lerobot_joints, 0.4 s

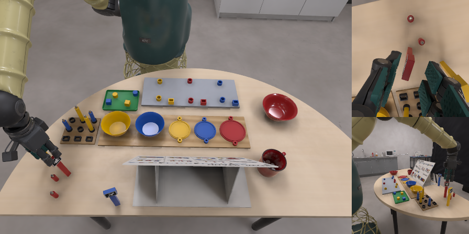R joints 136 1 10 71 -8 -65 30, 904 -154 179, 0 0 -100, -35 -94 0, 38. Torso joints 415. Camera 1165 264 827, -58 -5 -81, -13 99 4
{"j1.pos": 135.7, "j2.pos": 1.3, "j3.pos": 9.9, "j4.pos": 71.4, "j5.pos": -8.3, "j6.pos": -65.1, "j7.pos": 30.1, "grip.pos": 34, "t1.pos": 415.5}

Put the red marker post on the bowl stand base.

{"j1.pos": 135.2, "j2.pos": 1.2, "j3.pos": 9.9, "j4.pos": 71.4, "j5.pos": -8.2, "j6.pos": -64.8, "j7.pos": 30.1, "grip.pos": 34, "t1.pos": 415.4}
